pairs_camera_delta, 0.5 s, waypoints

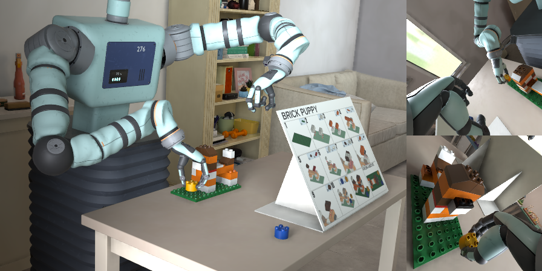R -29 125 1366, -5 98 21, 98 9 -16, 24, tips 13 20 104, 18 57 105, 4 56 105. L 148 -60 1349, -5 97 22, 70 -13 70, 28, tips 13 -12 91, 13 -67 92, 5 -37 62. Base. Camera 467, 5 -98 -22

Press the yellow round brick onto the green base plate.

R: position x=+13 y=+10 z=+12 rotation rx=-0.1 ry=+1.6 rz=+0.4 grip=-15 thumb thumb_x=+2 thumb_y=+23 thumb_z=-7 index index_x=-1 index_y=-16 index_z=-5 middle middle_x=+0 middle_y=-9 middle_z=-3 | L: position x=+0 y=+0 z=+0 grip=+1 thumb thumb_x=+0 thumb_y=-1 thumb_z=+0 index index_x=+0 index_y=+0 index_z=+0 middle middle_x=+0 middle_y=+0 middle_z=+0 | base forward=+0 left=+0 turn_left=+0.0
